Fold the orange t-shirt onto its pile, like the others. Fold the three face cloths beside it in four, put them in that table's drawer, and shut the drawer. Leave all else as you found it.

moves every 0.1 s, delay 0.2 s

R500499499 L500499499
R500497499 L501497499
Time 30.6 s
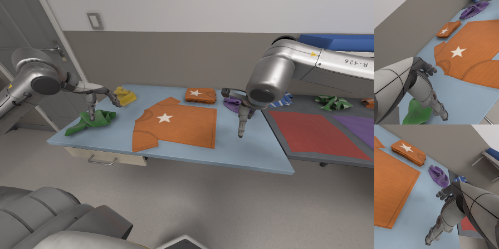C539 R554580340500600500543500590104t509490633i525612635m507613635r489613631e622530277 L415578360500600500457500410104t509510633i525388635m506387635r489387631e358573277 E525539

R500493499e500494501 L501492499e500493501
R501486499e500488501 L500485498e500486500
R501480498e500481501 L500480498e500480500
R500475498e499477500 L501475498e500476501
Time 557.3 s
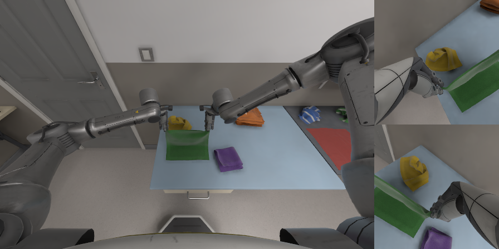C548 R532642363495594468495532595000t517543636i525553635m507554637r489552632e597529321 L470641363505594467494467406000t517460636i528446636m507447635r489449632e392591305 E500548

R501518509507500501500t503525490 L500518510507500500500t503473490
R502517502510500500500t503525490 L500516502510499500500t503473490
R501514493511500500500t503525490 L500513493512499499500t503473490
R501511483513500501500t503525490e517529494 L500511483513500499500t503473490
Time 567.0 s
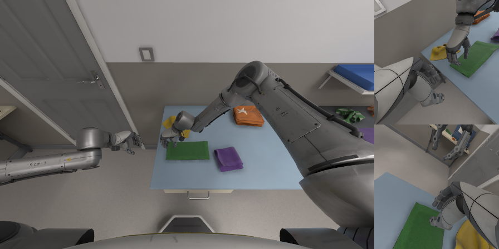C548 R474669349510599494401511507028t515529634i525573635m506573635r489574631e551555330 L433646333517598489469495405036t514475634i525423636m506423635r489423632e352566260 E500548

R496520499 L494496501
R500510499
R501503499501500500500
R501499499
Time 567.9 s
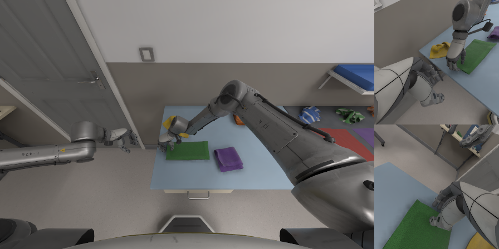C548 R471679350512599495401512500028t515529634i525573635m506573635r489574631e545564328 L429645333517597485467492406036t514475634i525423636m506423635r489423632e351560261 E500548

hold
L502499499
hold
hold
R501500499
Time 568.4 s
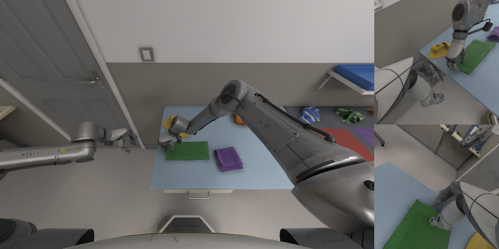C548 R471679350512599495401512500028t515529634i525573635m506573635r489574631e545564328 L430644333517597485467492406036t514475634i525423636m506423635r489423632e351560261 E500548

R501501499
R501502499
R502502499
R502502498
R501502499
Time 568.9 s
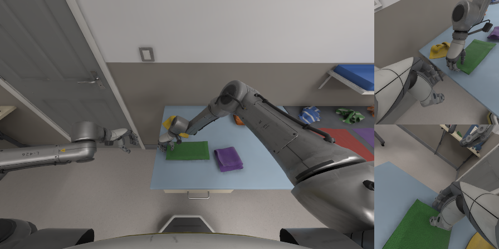C548 R471680350512599495401512500028t515529634i525573635m506573635r489574631e545565328 L430644333517597485466492406036t514475634i525423636m506423635r489423632e351560261 E500548

R501502499
hold
hold
R501500499
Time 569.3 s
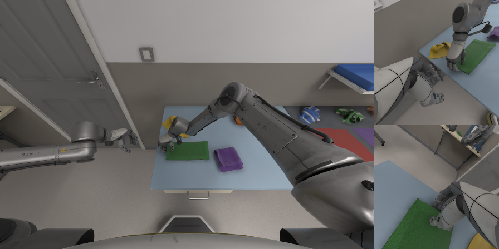C548 R471681350512599495401512500028t515529634i525573635m506573635r489574631e545566328 L430644333517597485467492406036t514475634i525423636m506423635r489423632e351560261 E500548

hold
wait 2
R501500499
R501501499
R502501499
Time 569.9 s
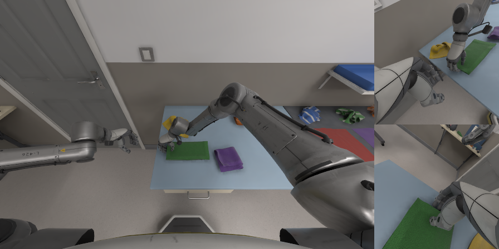C548 R472681350512599495401512500028t515529634i525573635m506573635r489574631e545567328 L430644333517597485467492406036t514475634i525423636m506423635r489423632e351560261 E500548

R502501499
Rt500499500
hold
R501501499
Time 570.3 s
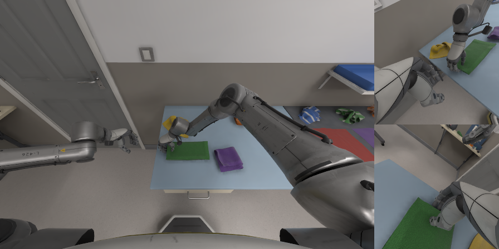C548 R472682350512599495401512500028t515529634i525573635m506573635r489574631e545567328 L430644333517597485467492406036t514475634i525423636m506423635r489423632e351560261 E500548

hold
Rm500500501
Ri500501500
hold
Rm500501501
Rt500499501
R503501499t500503500i500497500m500497500r500496500
R504501499t501505500i500496500m500495500r500495500
R504501498t501505500i500496500r500495500
R504501498t501504500i500496500m500496500r500495500
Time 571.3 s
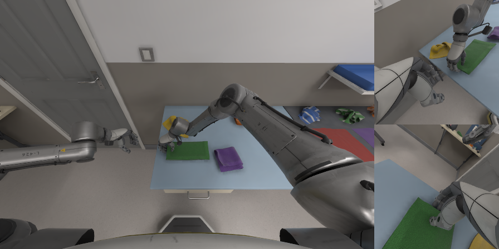C548 R472682350512599495401512500026t515529634i525572635m506571635r489572631e545567328 L430644333517597485467492406036t514475634i525423636m506423635r489423632e352560261 E500548

R504501498t501504500i500496500m500495500r500495500
R504501498t501504500i500495500r500495500
R505501499t501504500i500495500m500495500r500495500
R505501499t501504500i500495500m500495500r500495500
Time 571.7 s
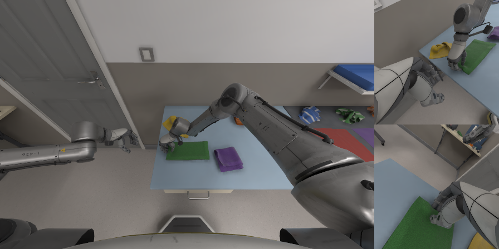C548 R473682350512599495401512500016t516534634i525567635m506565635r489565631e547567328 L430644333517597485466492406036t514475634i525423636m506423635r489423632e351560261 E500548

R504502498t501504500i500495500m500495500r500495500
Ri500494500m500494500r500495500
Rt501504500i500494499m500494499r500495500
Rt501504500i500494499m500493499r500494500
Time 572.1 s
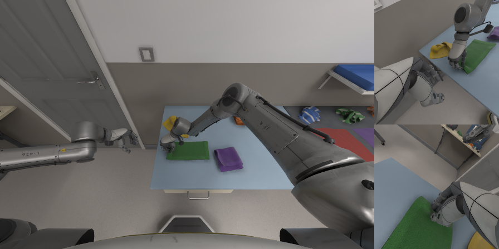C548 R474682350512599495401512500007t516538634i525561636m506561636r489559632e547567328 L429644333517597485467492406036t514475634i525423636m506423635r489423632e351560261 E500548

Rt500501500i500494500m500493499r500494500
Rm500493499
Ri499494499m500493499
Rt501508498i499496498m500496498
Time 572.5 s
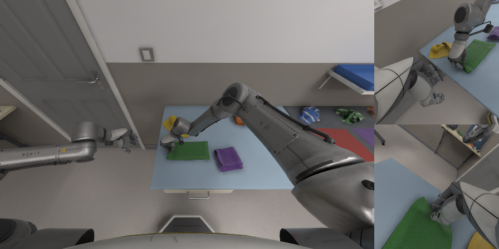C548 R474682350512599495401512500003t516538635i526557636m507557637r489553632e547567328 L429644333517597485467492406036t514475634i525423636m506423635r489423632e351560261 E500548

Rt502517496i498493497m499495497
Rt503525492i497490495m499493495
Rt503526491i497490495m499491495
Rt503525491
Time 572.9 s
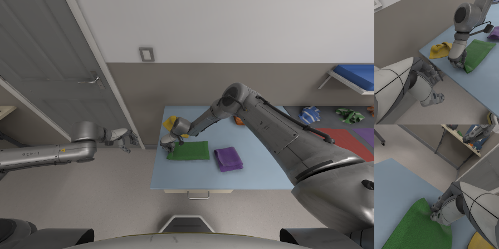C548 R474682350512599495401512500001t516537635i525553635m507556637r489552632e547567328 L430644334517597485467492406036t514475634i525423636m506423635r489423632e351560261 E500548

Rt503525491
Rt503525491
Rt503525491
Rt503525491
R501499499t503525491
R502497498500500501500t503525491
R504495498500500502500t503525491
R505492498500500503500t503524491
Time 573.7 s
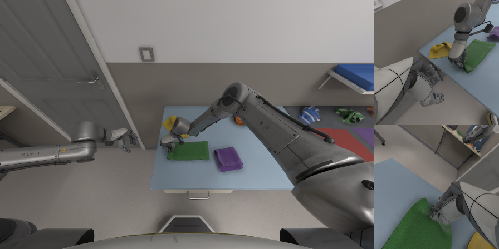C548 R474681350512599495401512500000t516539635i524552635m507557637r489552632e548566329 L429644334517597485467492406036t514475634i525423636m506423635r489423632e351560261 E500548

R505488499500500503500t503524491i498490496
R506487499500500503500t503524491
R505488499t503524491
R504491499500501502500t503524491
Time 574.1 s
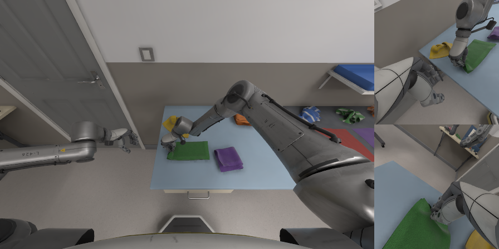C548 R476678350509599495400509500000t517539635i524552635m507556637r489552632e553564329 L429644333517597485466492406036t514475634i525423636m506423635r489423632e351560261 E500548

R502494498t503524491
R502497499t503524491
Rt503524491
Rt503524491
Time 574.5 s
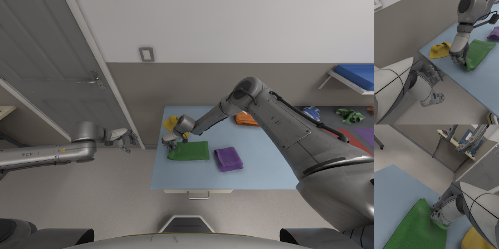C548 R477675350507600495400507500000t517539635i524552635m507556637r489552632e556563330 L429644333517597485466492406036t514475634i525423636m506423635r489423632e351560261 E500548

Rt503524491
Rt503524491
R503497499t503524491
R505494499500499502500t503524491
R509490499500499503500t503524491
